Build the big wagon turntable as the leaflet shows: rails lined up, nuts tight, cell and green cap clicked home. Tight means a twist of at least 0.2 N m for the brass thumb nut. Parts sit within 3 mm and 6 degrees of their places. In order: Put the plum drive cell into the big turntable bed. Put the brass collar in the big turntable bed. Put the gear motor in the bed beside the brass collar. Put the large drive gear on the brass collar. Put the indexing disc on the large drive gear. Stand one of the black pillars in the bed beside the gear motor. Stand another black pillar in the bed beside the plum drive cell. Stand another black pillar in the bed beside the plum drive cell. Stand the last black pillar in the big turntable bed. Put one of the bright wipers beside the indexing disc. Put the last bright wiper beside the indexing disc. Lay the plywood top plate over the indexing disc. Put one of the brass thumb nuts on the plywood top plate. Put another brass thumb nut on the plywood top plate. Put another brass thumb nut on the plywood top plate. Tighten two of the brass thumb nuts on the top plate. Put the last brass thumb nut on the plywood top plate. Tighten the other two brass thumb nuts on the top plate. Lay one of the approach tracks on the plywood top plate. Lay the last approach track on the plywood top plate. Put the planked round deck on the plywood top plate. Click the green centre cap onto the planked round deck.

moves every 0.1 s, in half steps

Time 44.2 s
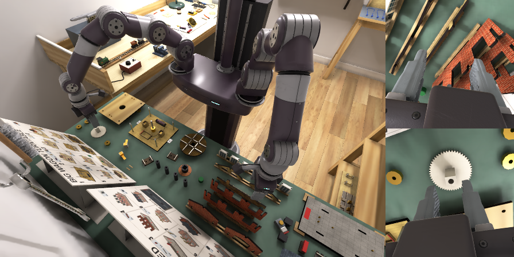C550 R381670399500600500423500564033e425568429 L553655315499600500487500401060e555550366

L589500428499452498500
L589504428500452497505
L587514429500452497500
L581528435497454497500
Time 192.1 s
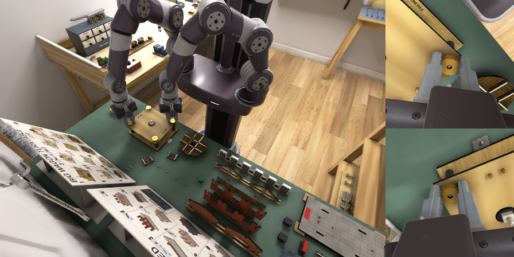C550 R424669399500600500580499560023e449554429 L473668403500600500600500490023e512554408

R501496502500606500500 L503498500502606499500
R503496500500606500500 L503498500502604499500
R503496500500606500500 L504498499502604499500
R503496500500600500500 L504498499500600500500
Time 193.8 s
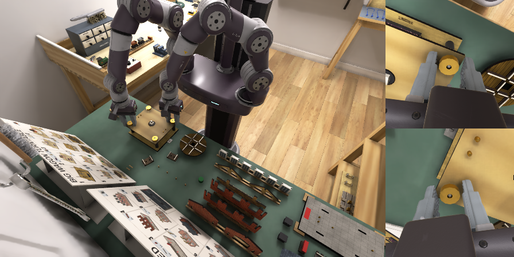C550 R424669399501600500600499503034e449555429 L473668403500600500596500472034e512554408

L503500500500394500500
L503498500499394498500
L503498500497396500500
L501498502498394501500
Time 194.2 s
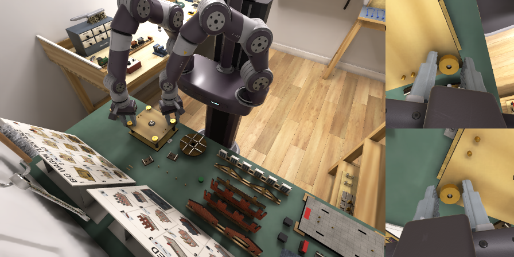C550 R424669399501600500600499503034e449555429 L473668403501600499588500548034e511554408

L501498502498396501500
L502498499500396500500
L502498499500404500478
L503498500500472500500
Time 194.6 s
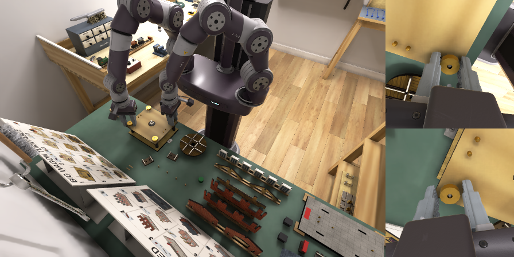C550 R424669399501600500600499503034e449555429 L473668403501600500536500593025e511554408

L501500502500554500500
L501500502500596500500
L501498502501606502500
L501498502503608500500
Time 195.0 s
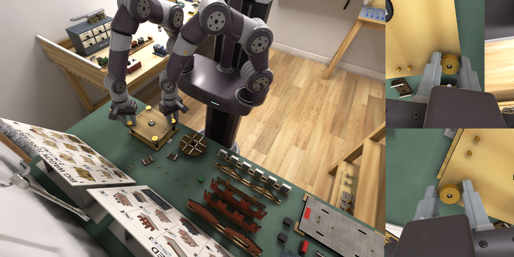C550 R424670399501600500600499503034e449555429 L473668402500600500587500549025e512554408

L501498502502608499500
L501498502500606500500
L503498500500496500500
hold
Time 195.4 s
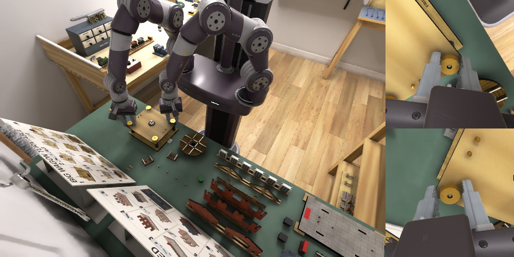C550 R424669399501600500600499503034e449554429 L473668402500600500598500522025e512554408

hold
hold
hold
R503498500500500500503 L501498502500500500512
hold
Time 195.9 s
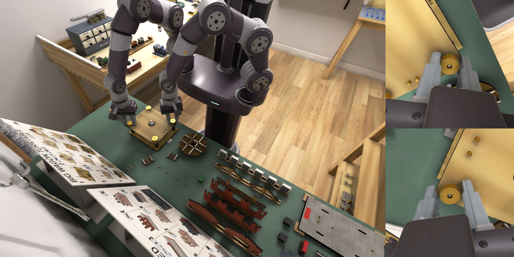C550 R424669399501600500600499503037e449555429 L473668402500600500597500524037e512554408

hold
hold
hold
R505486496500498500500 L503486500500498500500
R508470491500496500505 L504468499500494500503
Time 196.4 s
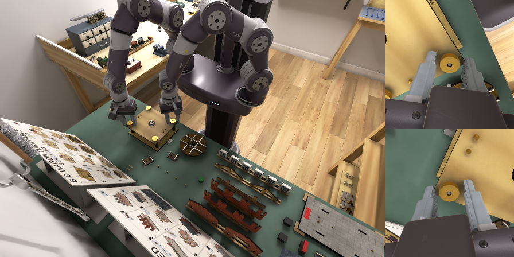C550 R424668399501600500600499504039e449554429 L473666402500600500597500525037e512553408

R519462473500488500500 L510450494500480500500
R533464452500480500506 L517440489500462500503
R543474433498474501500 L524450482500442500500
R551486421498468501507 L529470476500424500504
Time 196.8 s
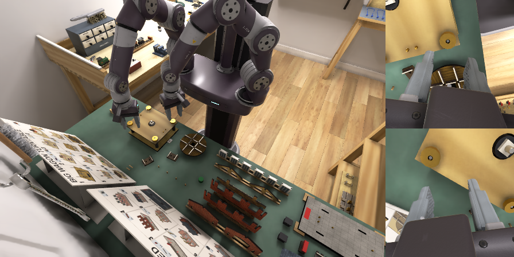C550 R431661387500600500598500520055e455552427 L476656399500600500583500556047e520547407

R556494414500464500500 L531486474499416498500
R557498413500464500506 L531496474499416498503
R556506414499464498500 L532498476499414498500
R555518417499464498503 L533498475500414500504
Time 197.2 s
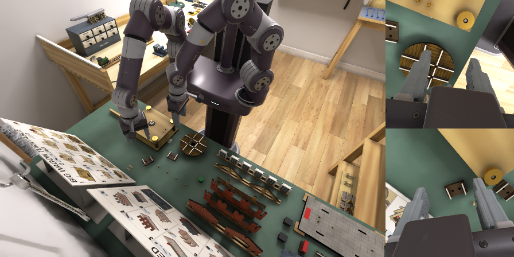C550 R443662369500600501589500545064e461556417 L483655394500600500533500594054e525544405

R544534431497472500500 L532498476500416500500
R533548452497480500500 L532500476499418498503
R518548472497488500500 L532500476499416498500
R508540488 L532498476499416498504
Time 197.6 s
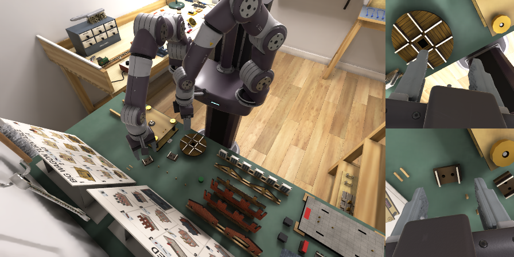C550 R449672360500600501582500557064e463565408 L490655388500600500471500596061e529543403

R503524497497498500500 L530498477499416498500
R501510502 L530498477499418498500
L527498480500424500500
L524498482500434500504
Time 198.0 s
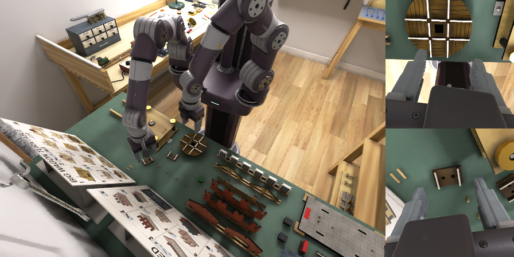C550 R449674359500600500582500557064e463567406 L496655383500600501423499564065e532542401

L520498486499448498500
L514500488499462498500
L509500495497478500500
L504498499
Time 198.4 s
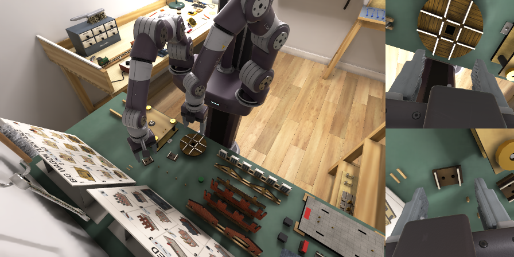C550 R449674359500600500582500557064e463567406 L498655381500600500410500543065e534542400

L501498502500500500500
hold
hold
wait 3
R500498503 L500498503
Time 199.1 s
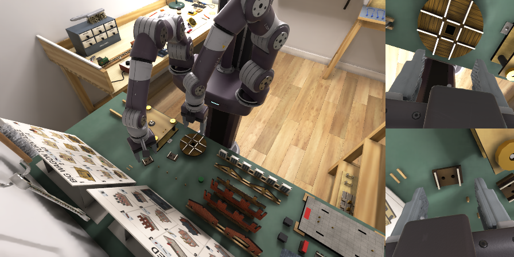C550 R449674359500600500582500557064e463567406 L498655381500600500410500544065e534542400

hold
hold
R500512500
R499526498
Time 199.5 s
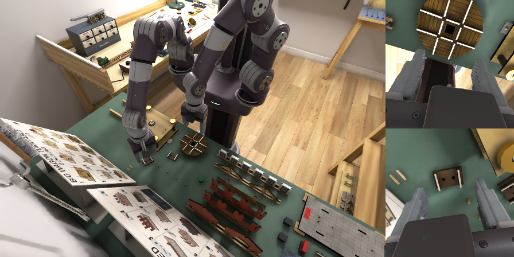C550 R448676359500600500582500557064e463568406 L498655381500600500410500544065e534542400

R498536501
R498540501500500500500
R500536500
R501526502
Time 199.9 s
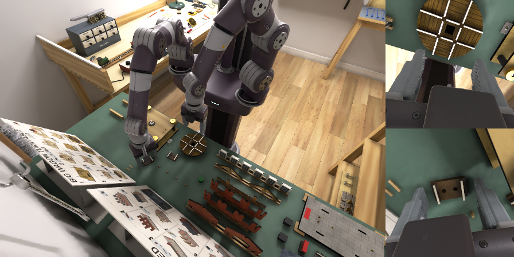C550 R448684359500600500582500557064e462574403 L498655381500600500410500544065e534542400

R501514502
hold
hold
R500498503500500500470
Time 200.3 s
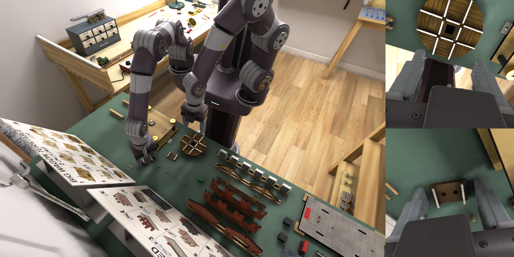C550 R448685359500600500582500557064e461575402 L498655381500600500410500544065e534542400

hold
R501498502
hold
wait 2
R500478500
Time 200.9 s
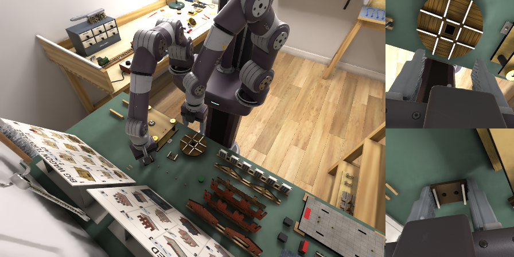C550 R448685359500600500582500557045e461575403 L498655381500600500410500544065e534542400

R500456503
R498434507
R497422515500498500500
R491418539502492499500
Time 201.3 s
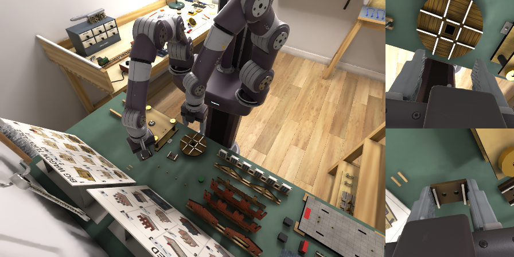C550 R448673361500600499582501558045e462566408 L498655381500600500410500544065e534542400

R482428565502486499500
R475452586503482500500
R473476598503482500500
R471492605503480500500
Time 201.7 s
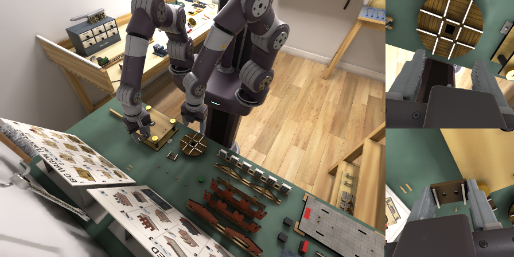C550 R443662377500600499574500567045e461554421 L498655381500600500410500544065e534542400

R469498607501480502500
R469498607501480502500
R471500605503478500500
R475504594503480500500
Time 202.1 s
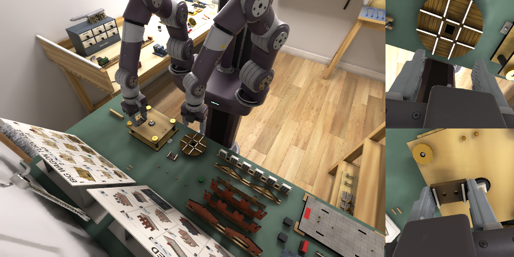C550 R436662399501600499563501577045e458548433 L498655381500600500410500544065e534542400

R477508582504484502500
R484512558503490503500
R490514537501492502500
R495510519
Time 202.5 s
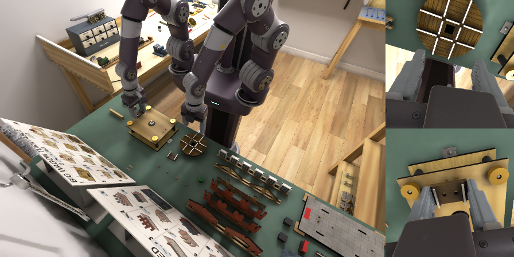C550 R432665412500600500556500583045e456547438 L498655381500600500410500544065e534542400

R499504508
hold
hold
R503506500499500498500
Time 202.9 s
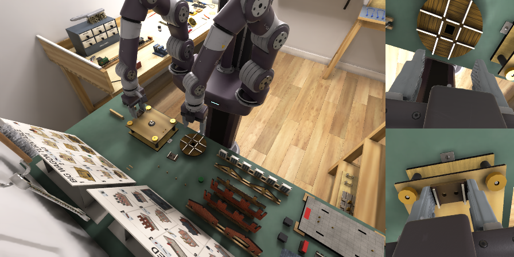C550 R432665413500600500555500583045e455547438 L498655381500600500410500544065e534542400

R503514500
R500514500499500498500
R500508500
R503506500
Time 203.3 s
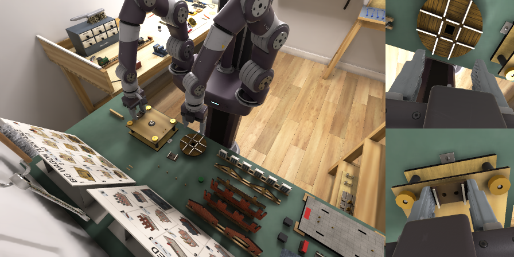C550 R432668413501600499556500583045e453549437 L498655381500600500410500544065e534542400

R503506500
R501508502
R501508502
hold
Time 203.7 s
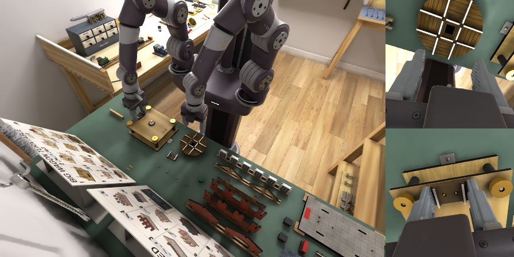C550 R432670413501600499556500583045e453550436 L498655381500600500410500544065e534542400

hold
R501500502500500500510 L488508492
R501498502500500500509 L473518481
L460526471
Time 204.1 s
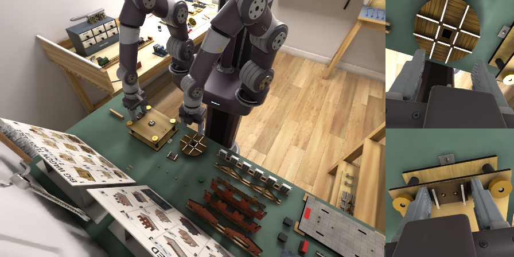C550 R432670413501600500555500583054e453550436 L495657379500600500410500544065e531544398

R500494500 L449532464
R501478502500498500500 L438540458
R500460503500492500500 L435544453
R494444505500474500500 L441542458
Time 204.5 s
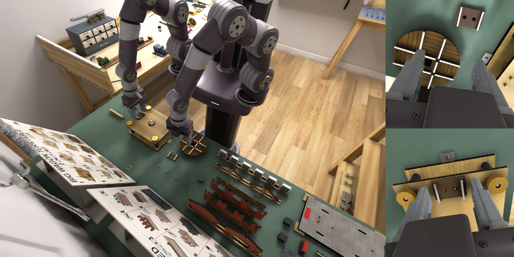C550 R432665413501600499553500585054e455547438 L483665370501600501410501544065e518553390

R488438510500452500500 L450538466
R482452515500432500500 L464532476
R476476515501418502500 L479524484
R472490516501412502500 L491514492
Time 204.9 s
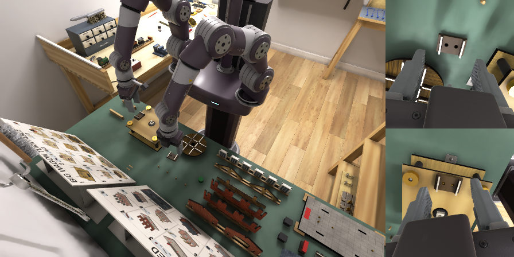C550 R428656415501600499510501600054e457543444 L475673364501600501410500544065e511561386

R473496518501412502500
R476498518500412503500
R476498518500414503500
R477498516501422502500
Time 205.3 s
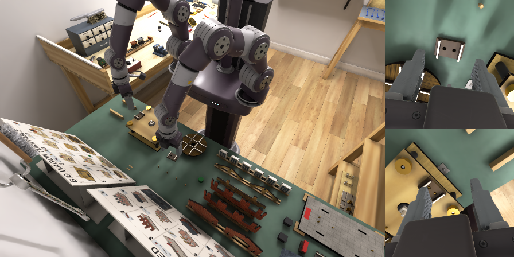C550 R422656419501600499447501585054e455543446 L474673364500600500410500544065e510561385

R480498514501432502500
R486498509501448502500
R492498506501466502500
R497498505501482502500
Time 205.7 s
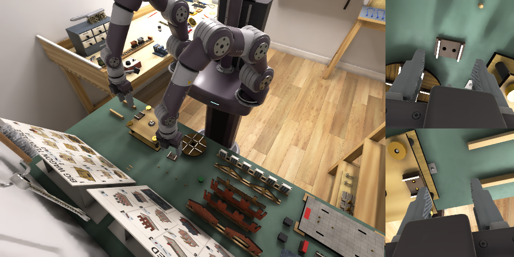C550 R418656421501600500418501558054e453544446 L474673364500600500410500544065e510561385

hold
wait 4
R503498500 L503498500
hold
hold
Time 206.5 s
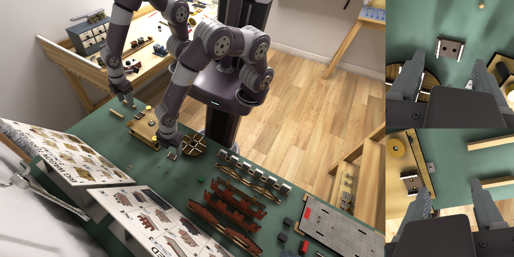C550 R418656421500600500417500556054e453544446 L474673364500600500410500544065e511561385

R503498500
hold
L502500499
L503510500
L501524502
L501536502
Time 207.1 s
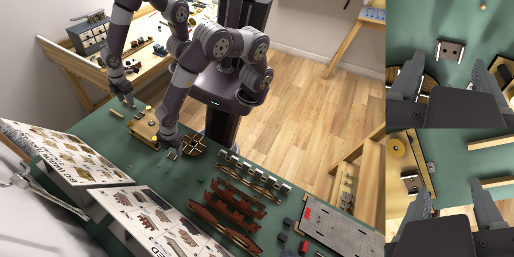C550 R418656421500600500417500556054e453544446 L474676364500600500410500544065e509563385

L501540502
L503534500
L504526502
L504514502
